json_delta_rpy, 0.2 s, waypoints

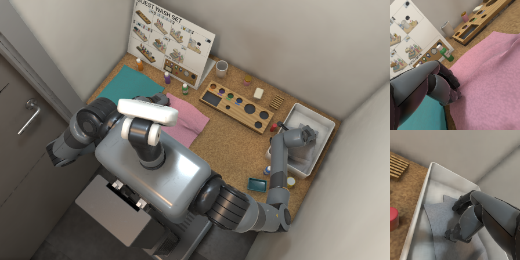R 606 -307 28, -1 0 -100, 93 -37 -1, 53, tips 17 12 123, 27 81 125, 6 82 124, -16 82 121. L 349 279 18, 0 0 -100, -100 2 0, 8, tips 17 -35 123, 24 -58 124, 6 -62 124, -13 -55 121. Base. Camera -70 -226 1408, 29 22 -93, 60 -80 0

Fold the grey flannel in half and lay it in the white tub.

{"right": {"position": {"x": 5.6, "y": -2.2, "z": -0.2}, "rotation": {"roll": -0.2, "pitch": -0.2, "yaw": -4.5}, "thumb": {"thumb_x": 0.1, "thumb_y": -0.1, "thumb_z": 0.0}, "index": {"index_x": -0.3, "index_y": 0.6, "index_z": -0.1}, "middle": {"middle_x": 0.0, "middle_y": -0.2, "middle_z": -0.3}, "ring": {"ring_x": -0.2, "ring_y": 0.2, "ring_z": 0.0}}, "left": {"position": {"x": -1.2, "y": 0.9, "z": -3.1}, "rotation": {"roll": -0.1, "pitch": 0.3, "yaw": 0.1}, "grip": 0.10, "thumb": {"thumb_x": -0.4, "thumb_y": 1.3, "thumb_z": 0.0}, "index": {"index_x": 0.0, "index_y": -1.4, "index_z": 0.5}, "middle": {"middle_x": 0.0, "middle_y": 1.4, "middle_z": -0.1}, "ring": {"ring_x": -0.3, "ring_y": -0.3, "ring_z": 0.0}}}
